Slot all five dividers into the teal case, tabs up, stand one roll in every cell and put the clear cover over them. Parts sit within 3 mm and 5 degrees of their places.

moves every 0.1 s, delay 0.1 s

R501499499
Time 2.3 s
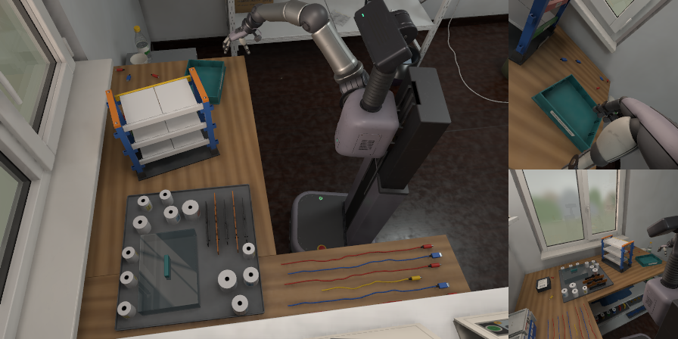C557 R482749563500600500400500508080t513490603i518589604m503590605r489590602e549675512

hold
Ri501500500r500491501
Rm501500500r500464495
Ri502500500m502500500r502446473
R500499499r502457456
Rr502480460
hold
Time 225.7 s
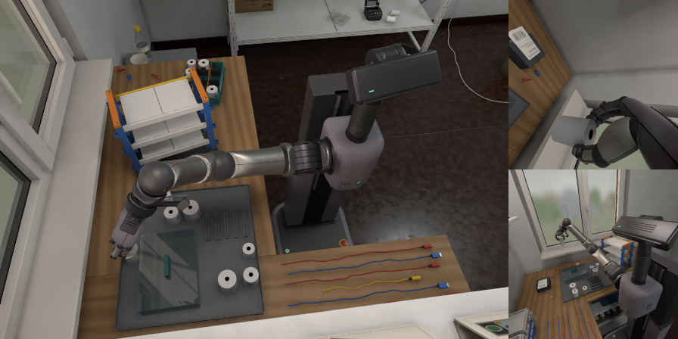C557 R425691327450586513475500403035t513515604i520562605m505562605r491536547e475706388

hold
hold
B498501495
B496503487
B494506477
B491509467
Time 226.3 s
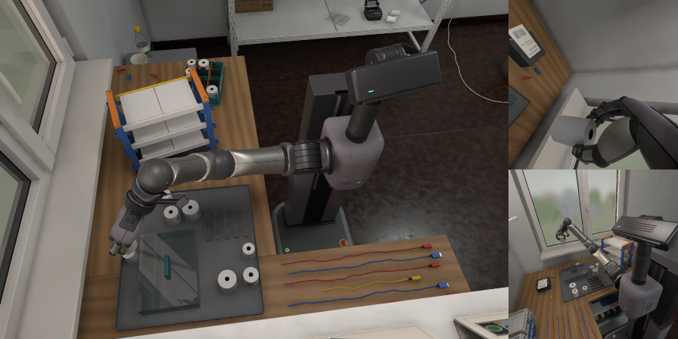C557 R424691330450586515473501404035t513515604i520562605m505562605r491536547e475706391

B488511458
B486512451
B485514444
B483516437
B482518431
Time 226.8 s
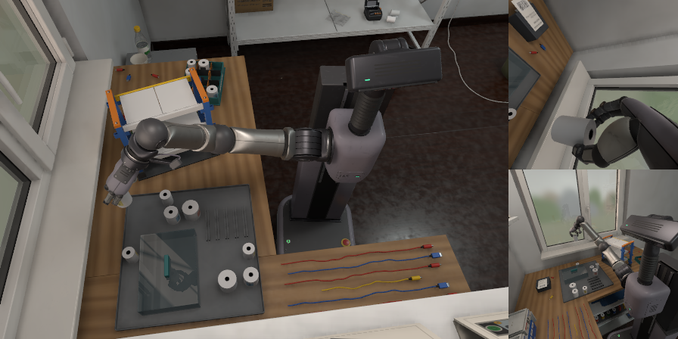C557 R415691364454586522458501409035t513515604i520562605m505562605r491536547e475706415

B481519426
B480520423
B479520421
B478521420
B478521420
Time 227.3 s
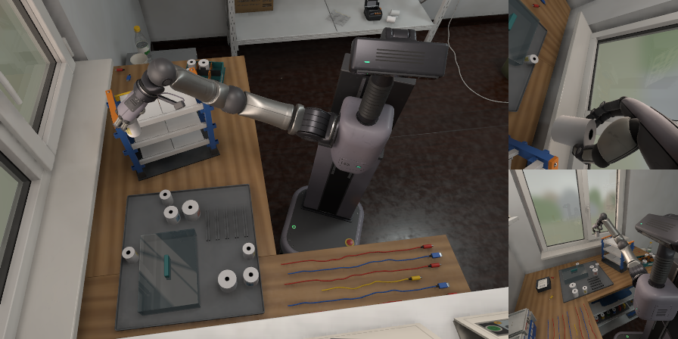C557 R412691423462586534434501425035t513515604i520562605m505562605r491536547e484706455

B479521421
B480520424
B481519427
B482517432
B484516437
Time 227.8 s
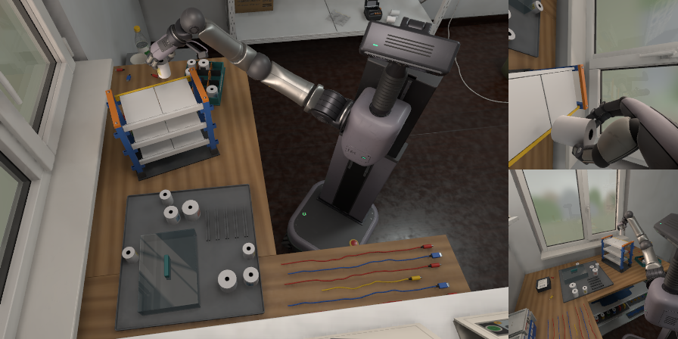C557 R428691483473586544415500447035t513515604i520562605m505562605r491536547e506706493

B485514444
B487512452
B489510460
B491508468
B494505478
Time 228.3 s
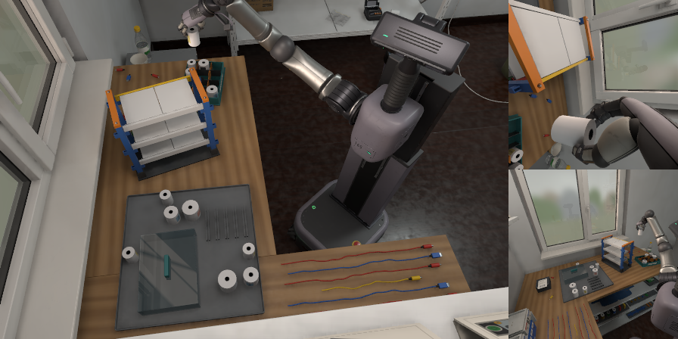C557 R448691520483586548406500466035t513515604i520562605m505562605r491536547e527706514

B497503488
hold
Rm501491497
hold
hold
